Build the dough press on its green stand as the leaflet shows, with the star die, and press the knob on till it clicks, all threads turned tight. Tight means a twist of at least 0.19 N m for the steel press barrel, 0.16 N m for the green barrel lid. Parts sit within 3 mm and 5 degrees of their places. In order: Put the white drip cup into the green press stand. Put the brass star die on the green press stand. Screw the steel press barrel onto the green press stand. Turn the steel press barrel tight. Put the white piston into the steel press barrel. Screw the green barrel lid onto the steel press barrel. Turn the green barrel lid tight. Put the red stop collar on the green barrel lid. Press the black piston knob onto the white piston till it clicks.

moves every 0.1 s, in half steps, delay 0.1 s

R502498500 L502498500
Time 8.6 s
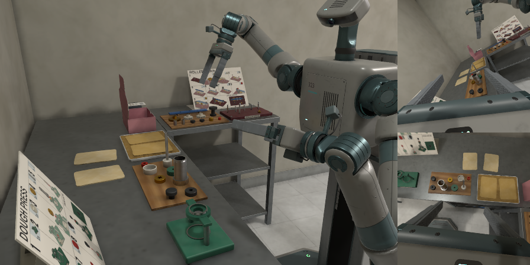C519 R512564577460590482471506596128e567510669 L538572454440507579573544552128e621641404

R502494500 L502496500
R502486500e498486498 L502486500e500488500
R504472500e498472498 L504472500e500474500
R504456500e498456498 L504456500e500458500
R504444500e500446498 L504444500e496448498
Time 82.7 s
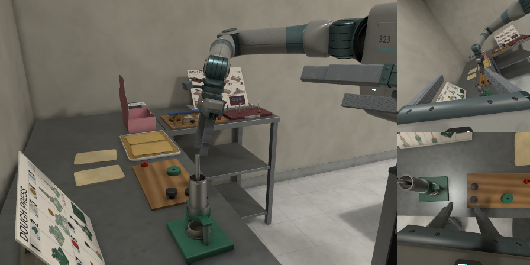C519 R503603490481598491480505598067e538522576 L557530382440507579573544552128e640598332

R445566614505522488500e529508531
R445568614505522488500
R443566616505520488500
R445568614505520488500
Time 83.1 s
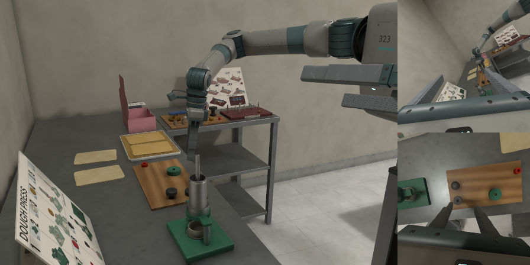C519 R493616511489599495494504600067e545524583 L557530382440507579573544552128e640598332

R445568614505520488500
R445566612505520488500
R447562608505520488500
R454554594504518490500
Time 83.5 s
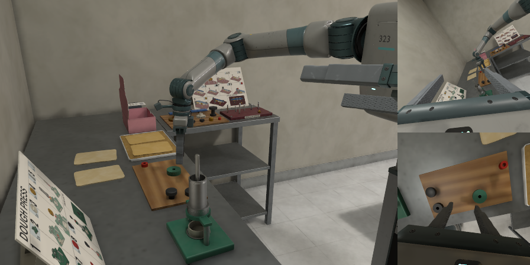C519 R483628530496600498506502600067e545528583 L557530383440507579573544552128e640598332

R463542576504514494500e487514483
R476528551504508496500
hold
hold
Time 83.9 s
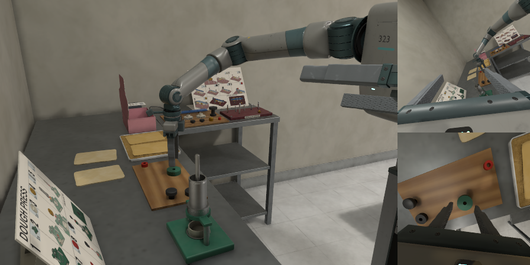C519 R478634541500600500512500599067e544530581 L557530383440507579574544552128e640598332

hold
hold
hold
hold
hold
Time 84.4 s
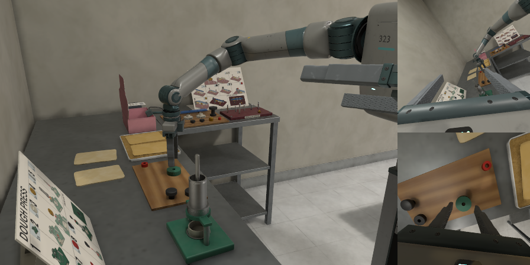C519 R478634541500600501512499599067e544530581 L557530383440507579574544552128e640598332

R502496496
hold
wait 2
R504512500
R504528500
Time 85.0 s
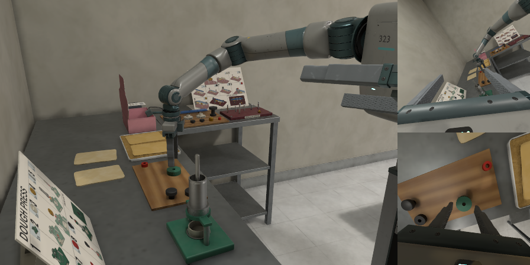C519 R478634540500600501512499599067e543530581 L557530383440507579573544552128e640598332

R504546500500502500500
R502552498
R502548498
R504536500
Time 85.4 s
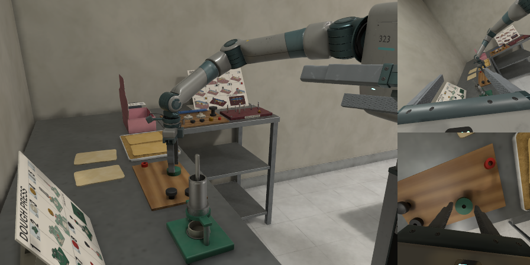C519 R478642540500600500513500599067e542534579 L557530383440507579574544552128e640598332

R504520500
hold
hold
hold
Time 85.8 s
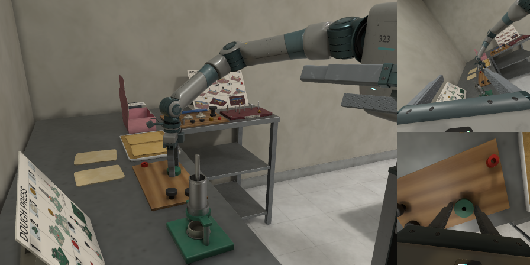C519 R478645541500600500513500599067e542535578 L557530383440507579573544552128e640598332

R502498500500500500460
R502498500500500500460
R502498500500500500460
R502498498500500500490
R502494498500498500490
R502476498500496500490
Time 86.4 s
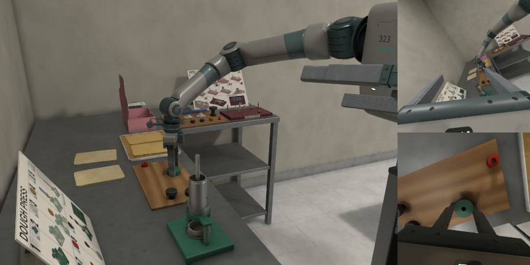C519 R478645541500600500513500599056e542535578 L557530382440507579573544552128e640598332

R504452494500490500500
R509426470500482500500
R519412441500472500500e496462504
R526410411500464500500
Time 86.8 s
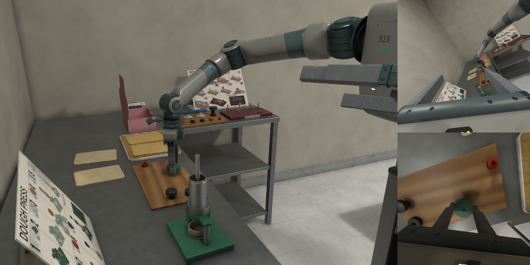C519 R479638538500600500506500600056e543531580 L557530383440507579574544552128e640598332

R533412395500462500500
R535418385500460500500
R535418385500462500500
R535418385500460498500
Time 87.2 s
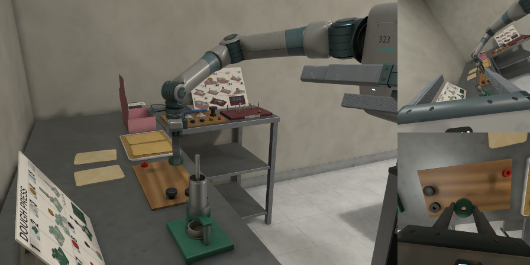C519 R483624521499600501484499599056e540526577 L557530382440507579574544552128e640598332

R535418385500462498500e460474452
R535418383500460498500e458468448
R535420383500462500500
R535418383500462500500
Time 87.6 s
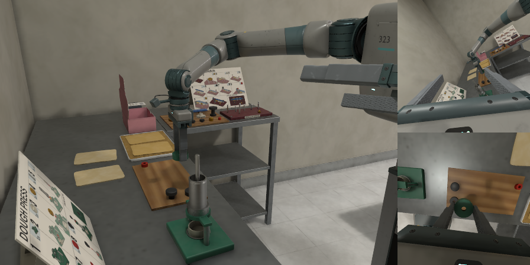C519 R489611502499600501463499593056e534522570 L557530382440507579573544552128e640598332

R535418385500462500500
R535418385498460498500
R535420385498460498500
R535420385500462498500e458466416
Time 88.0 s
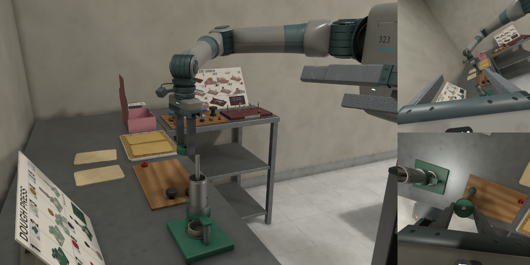C519 R494598483499600500443499582056e527517559 L557530382440507579573544552128e640598332

R535420385500462500500e458460408 Le502498502
R535420383500460500500e462456406
R535424383500458500500
R535432385500456500500
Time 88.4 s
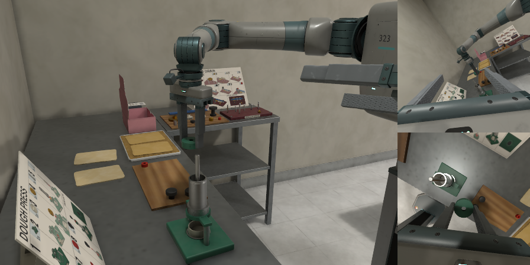C519 R499586466500600500428499569056e522512548 L557530382440507579573544552128e640598333

R533444391500458500500
R526472415500462500500
R519500445498470500500
R511514474498482500500
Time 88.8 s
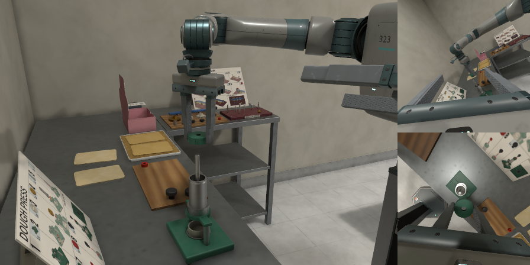C519 R504577447500600501412499548056e517508530 L557530382440507579573544552128e640598332

R504512492498492500500
hold
hold
hold
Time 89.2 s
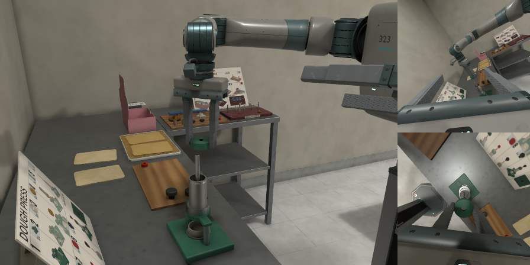C519 R505579445500600500410500543056e516509529 L557530382440507579573544552128e640598332

hold
hold
R502498504
hold
hold
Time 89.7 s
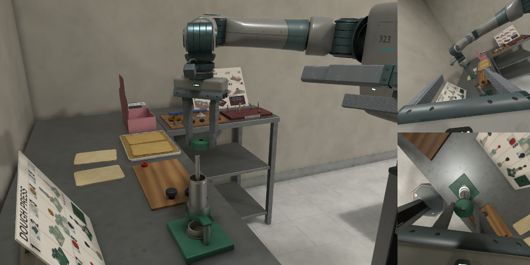C519 R505579445500600500410500543056e516509529 L557530382440507579573544552128e640598332

hold
hold
R496500490
R491502478
R487504469
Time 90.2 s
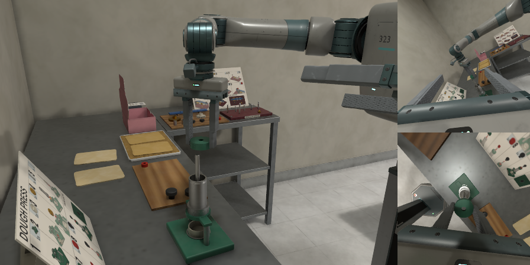C519 R504579444500600500410500543056e516509528 L557530382440507579573544552128e640598332

R489504471
R493508482
R498512492
R500518500
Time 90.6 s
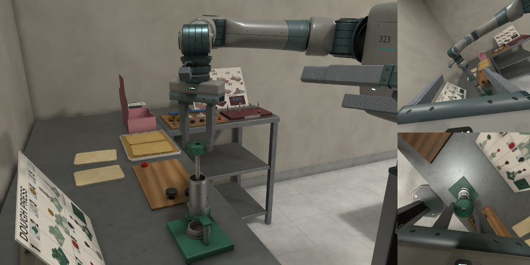C519 R502580439500600500410500543056e515510524 L557530382440507579573544552128e640598332

R502522502e498510494
R502532502e498514494 Le496500502
R502542502e498518492
R502554502
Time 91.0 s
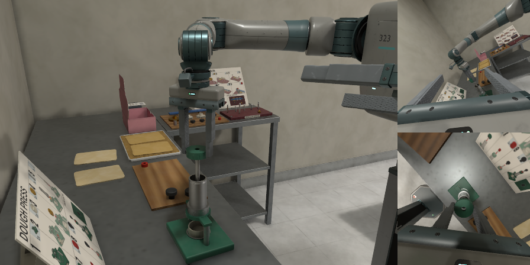C519 R502585440500600500410500543056e515512523 L557530382440507579573544552128e640598333

R500556502
R502558502
R502554502
R502542502
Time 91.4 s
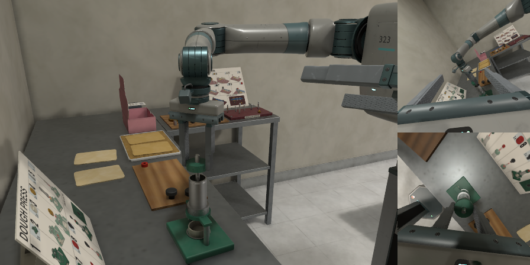C519 R502595440500600500410500543056e515517523 L557530382440507579574544552128e640598332

R502528502
R502518500
R502514502500502500500
R502510502500516500500
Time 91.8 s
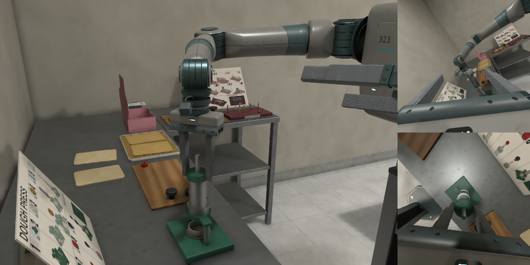C519 R502600440500600500410500543056e515520523 L557530382440507579573544552128e640598332

R502504502500536500500
R502502502500562500500
R502502502500584500500e500504498
R502500502500606500500
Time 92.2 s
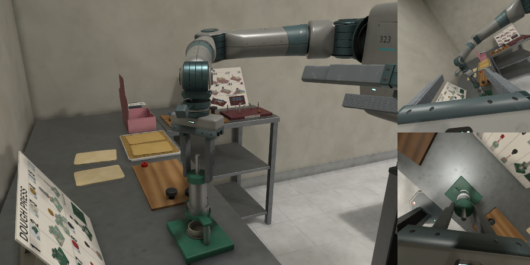C519 R502601439500600500421500562056e515521523 L557530382440507579573544552128e640598332

R502500502500622500500
R502500502500632500500e500506498
R502500502500638500500
R502500502500638500500
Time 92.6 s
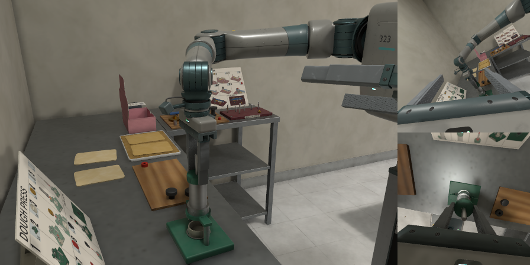C519 R502601439500600500478500598056e515522523 L557530382440507579573544552128e640598332

R502500502500638502500e500506498
R502500502500638502500
R502500502500640502500
R502500502500640500500e500506498
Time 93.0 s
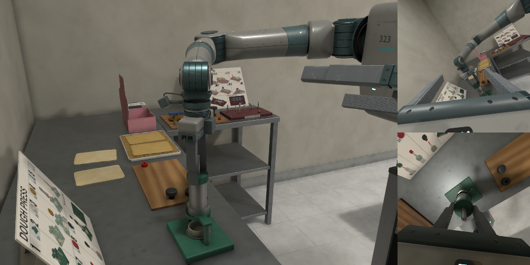C519 R502601439500600500554500584056e515523523 L557530382440507579573544552128e640598332

R502500502500638500500
R502500504500638502500
R502500504500638502500
R502500504500638502500e500506498
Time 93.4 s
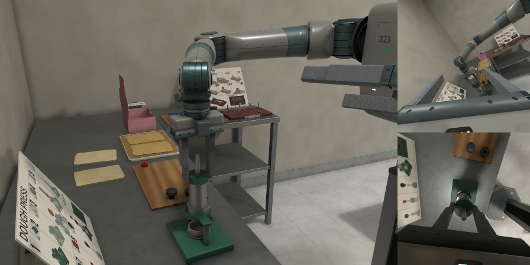C519 R502601439500600500598500520056e515524523 L557530382440507579573544552128e640598332

R502500504500638502500
R502500504500638502500
R502500504500638502500
R502500504500638502500e500510496
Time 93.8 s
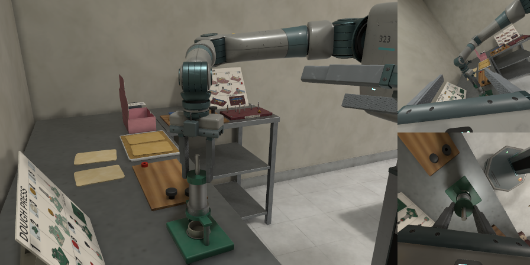C519 R502601439500600500583500444056e516525523 L557530382440507579573544552128e640598332

R502498504500638500500
R502498504500638500500
R502498504500640500500e500508496
R502498504500640500500
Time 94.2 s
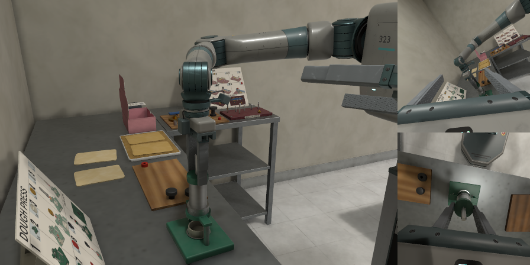C519 R502601439500600500519500402056e516527524 L557530382440507579573544552128e640598332

R502498504500638500500
R502498502500638500500
R504498502500638500500e500508494
R504498502500638500500
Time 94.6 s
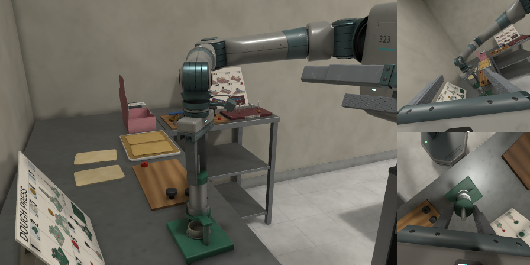C519 R502601439500600500443500418056e516528524 L557530382440507579573544552128e640598332

R502498502500632500500
R502498502500594500500
R502498502500552500500
hold
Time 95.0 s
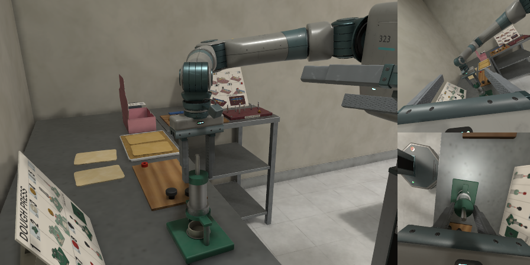C519 R502601439500600500404500471056e516530523 L557530382440507579573544552128e640598332

hold
hold
hold
R502498502500500500512
hold
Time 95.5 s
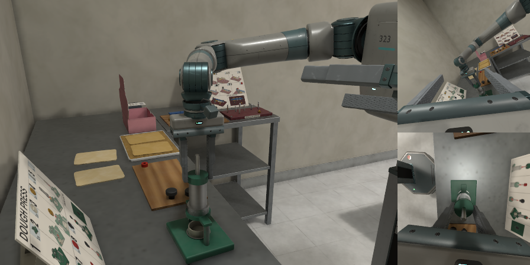C519 R502601439500600500403500475056e516530523 L557530382440507579573544552128e640598332

hold
hold
R502498502500476500500
R502498500500432500500e498492496
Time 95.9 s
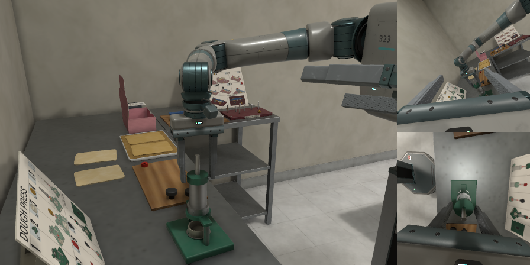C519 R502601440500600500404500473068e516530523 L557530382440507579573544552128e640598332

R502498500500392500500
R502498502500368500500
R502498502500362500500e498488496
R502498502500360500500
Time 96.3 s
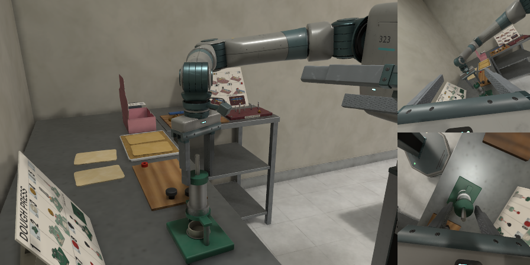C519 R502601440500600500441500419068e516528523 L557530382440507579573544552128e640598332

R502498502500358500500
R504498502502358500500
R502498502502358500500e498490494
R502498500500358500500
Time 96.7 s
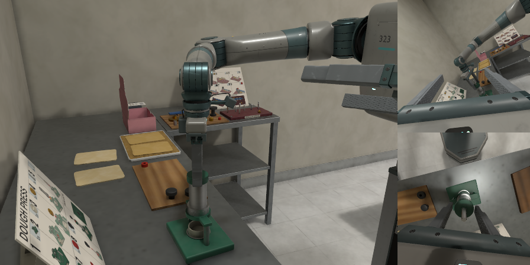C519 R502601440500600500518500402068e516526523 L557530382440507579573544552128e640598332

R502498500500358500500
R502498502500358500500
R502498502500360500500e498490494
R502498502500360500500
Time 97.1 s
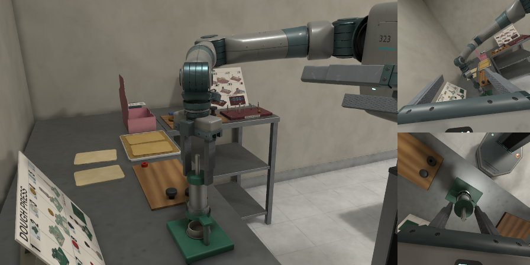C519 R502601440500600500584500445068e516525523 L557530382440507579573544552128e640598332

R502498502500358500500
R502498502500358500500
R502498502502358500500e498490494
R502498502502360500500
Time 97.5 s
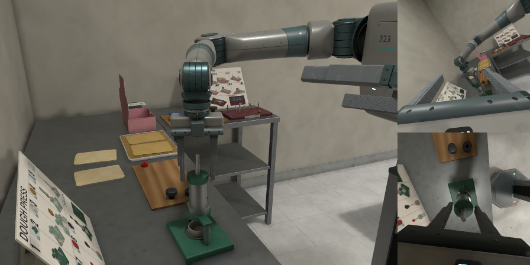C519 R502601440500600500597500523068e516524523 L557530382440507579573544552128e640598332

R502498500500358500500
R502496500500358500500
R502498502500358500500e500496498
R502498502500358500500
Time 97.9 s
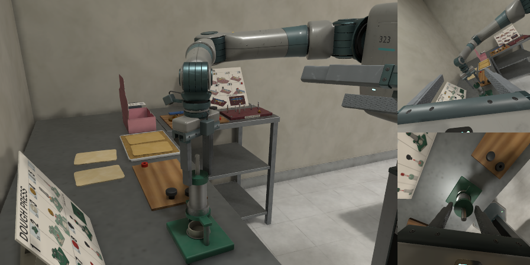C519 R502601439500600500550500587068e515523523 L557530382440507579573544552128e640598332

R502498502500358500500
R502500500500358500500e498492494
R502500500500360500500
R500498500500360500500
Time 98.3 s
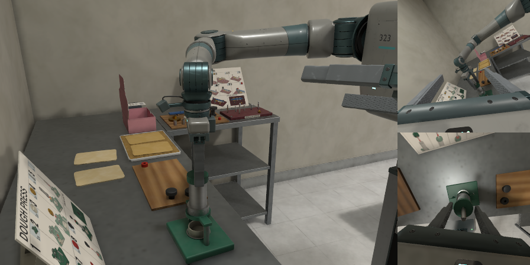C519 R502601440500600500472499596068e515521523 L557530382440507579573544552128e640598332

R502496502500360500500
R502496502500358500500
R502498502500382500500e500498498
R502498502500426498500
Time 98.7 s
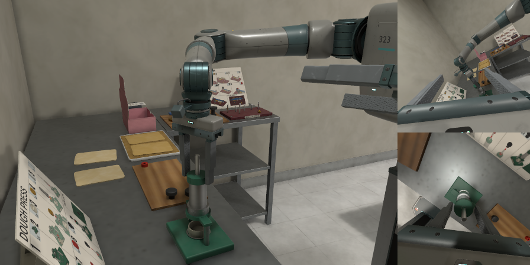C519 R502601440499600500412499548068e515521523 L557530382440507579573544552128e640598332

hold
R502500502500490500500
hold
hold
